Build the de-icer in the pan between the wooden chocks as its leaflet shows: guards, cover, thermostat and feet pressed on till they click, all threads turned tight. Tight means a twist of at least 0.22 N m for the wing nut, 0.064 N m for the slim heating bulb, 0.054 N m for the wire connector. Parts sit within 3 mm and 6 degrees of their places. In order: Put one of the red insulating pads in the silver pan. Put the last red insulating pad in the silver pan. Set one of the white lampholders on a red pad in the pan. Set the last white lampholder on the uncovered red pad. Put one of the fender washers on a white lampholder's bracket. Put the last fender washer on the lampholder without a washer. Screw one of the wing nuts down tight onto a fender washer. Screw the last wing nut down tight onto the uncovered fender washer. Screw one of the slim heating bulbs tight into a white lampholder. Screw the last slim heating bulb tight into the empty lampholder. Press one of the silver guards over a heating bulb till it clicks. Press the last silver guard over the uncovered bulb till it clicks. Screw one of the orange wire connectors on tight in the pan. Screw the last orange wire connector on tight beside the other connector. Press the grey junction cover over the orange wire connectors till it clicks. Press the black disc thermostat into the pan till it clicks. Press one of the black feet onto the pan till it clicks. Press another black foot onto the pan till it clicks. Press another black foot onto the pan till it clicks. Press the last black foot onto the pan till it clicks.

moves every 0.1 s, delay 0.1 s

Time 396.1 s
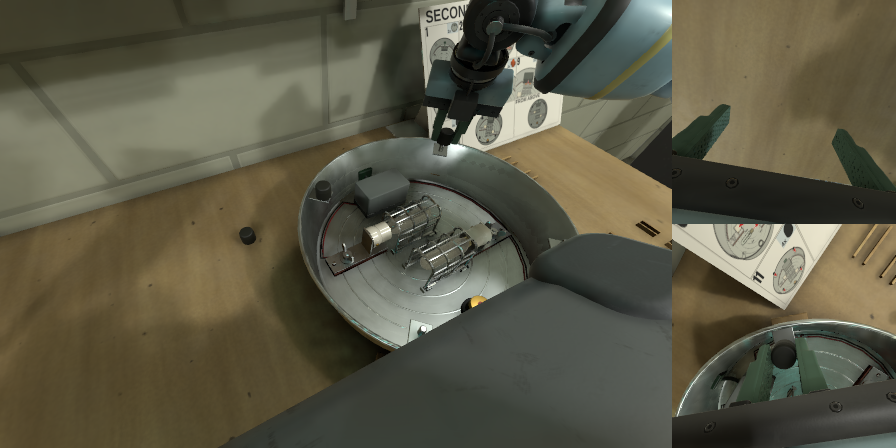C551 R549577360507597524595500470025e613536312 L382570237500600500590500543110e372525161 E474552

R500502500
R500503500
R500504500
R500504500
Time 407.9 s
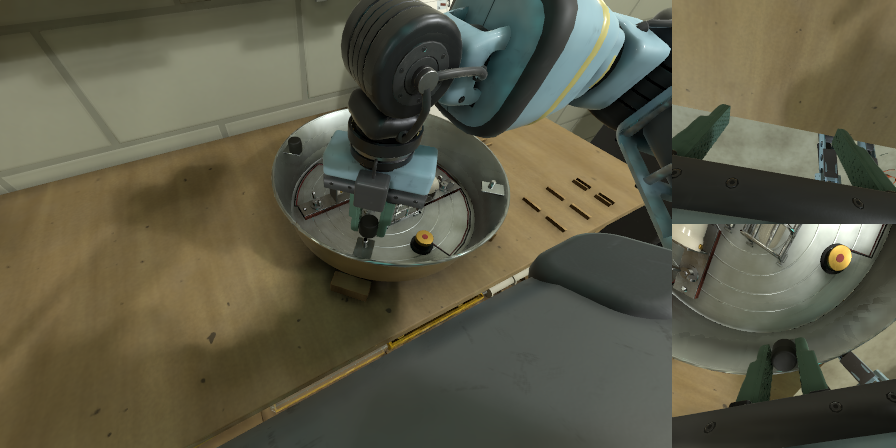C551 R510578309500600500596500470025e585534326 L382570237500600500590500543110e372526161 E474552

R496501490499499499500
R497500493
hold
R500500500
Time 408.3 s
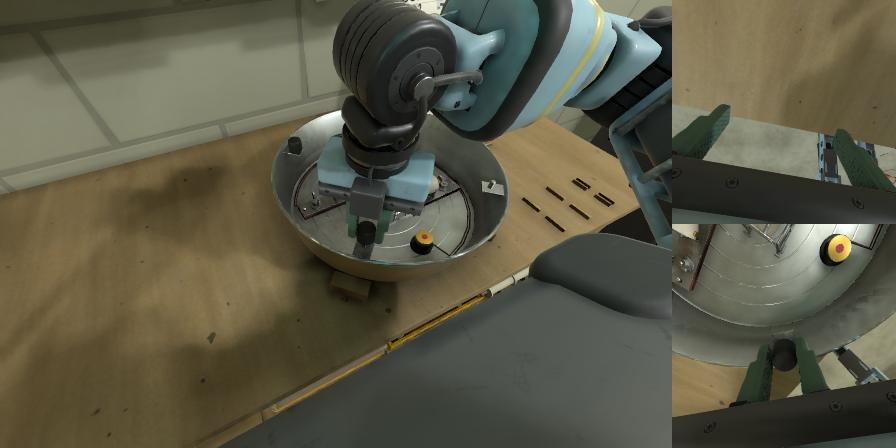C551 R509578306501600499596499471025e583534327 L382570237500600500590500543110e372526161 E474552

R500502500
hold
R500503500
R500504500
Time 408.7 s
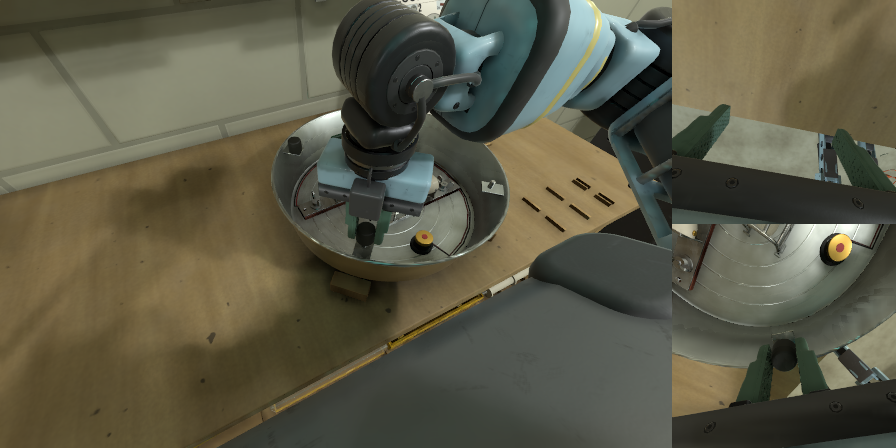C551 R509578306501600499596499471025e582534327 L382570237500600500590500543110e372526161 E474552

R500504500
R500503500
hold
hold
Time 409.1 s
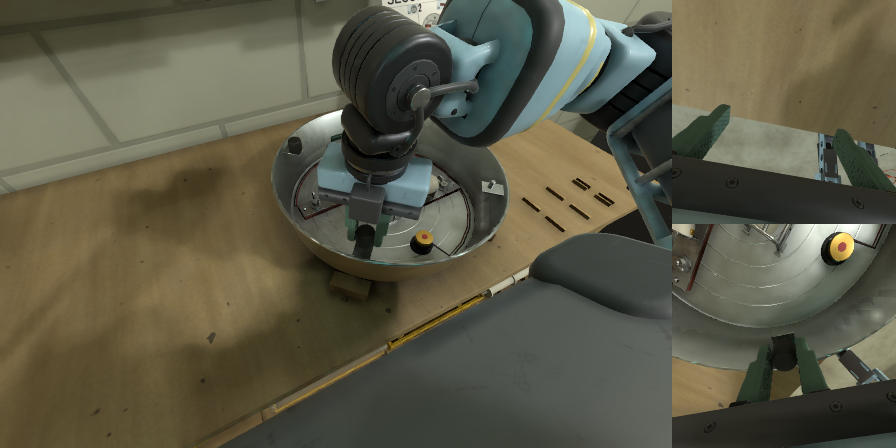C551 R509580306501600499596499471025e582535327 L382570237500600500590500543110e372526161 E474552

hold
R500505500
R500509500
R500509500
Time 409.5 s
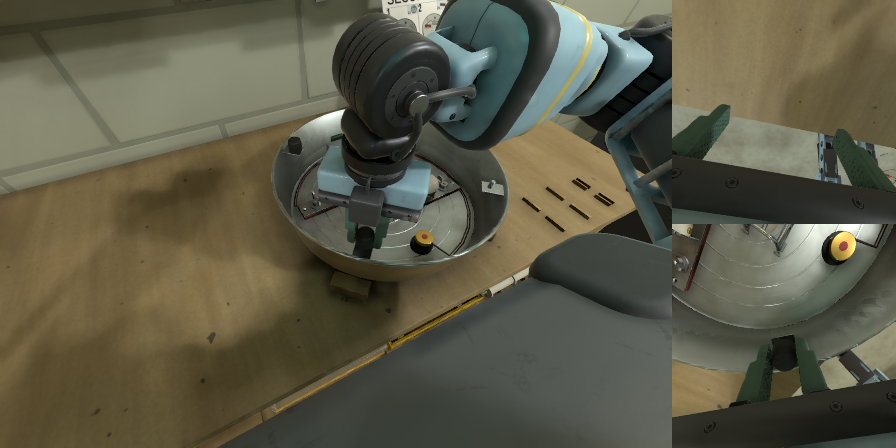C551 R509582306501600499596499471025e582536327 L382570237500600501590500543110e372526161 E474552

R500507500
R500509500
R500511500
R500511500
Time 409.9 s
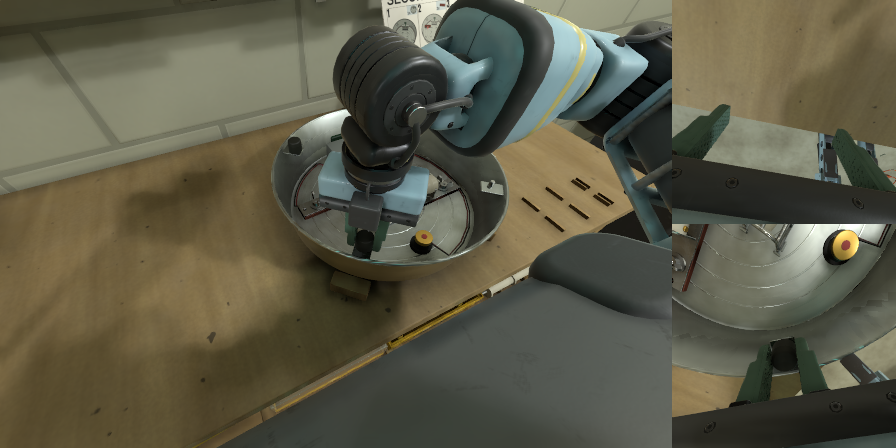C551 R509583306501600500596499471025e583537328 L382570237500600501590500543110e372526162 E474552

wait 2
R500509500
R500506500
R500502500
R500499500
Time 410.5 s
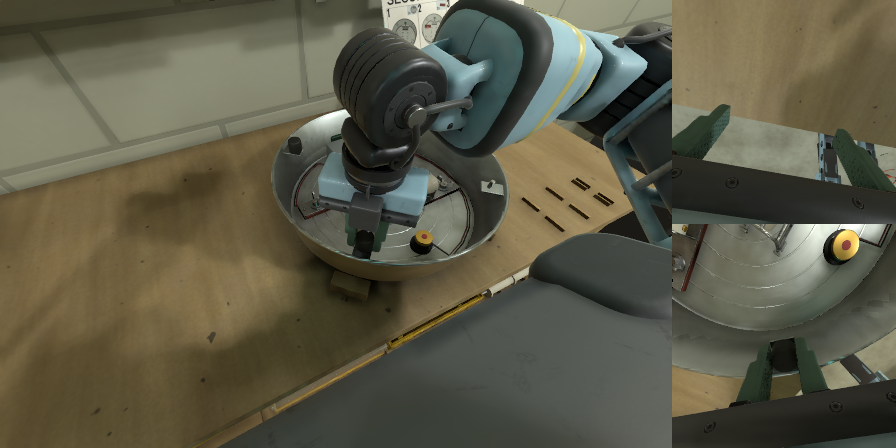C551 R509583306501600500596499472025e583537327 L382570237500600501590500543110e372526161 E474552

R500496500
hold
hold
hold
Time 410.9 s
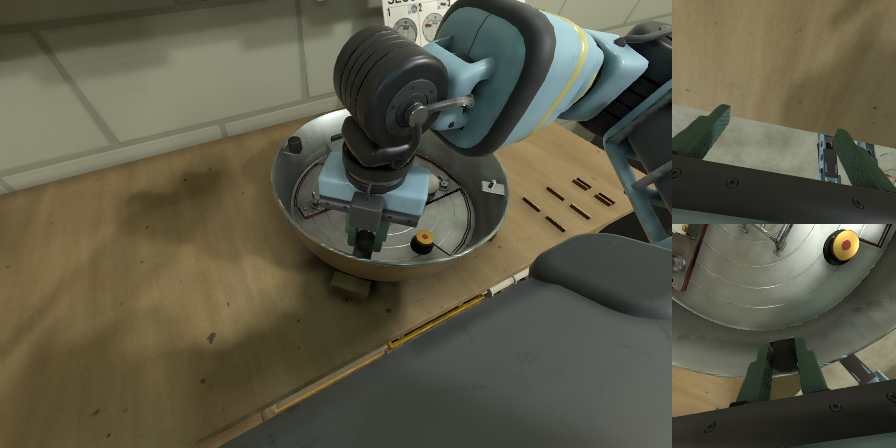C551 R509583306501600499596499471025e583537327 L382570237500600500590500543110e372526161 E474552

R500497500500500500511
hold
hold
hold
R501491501
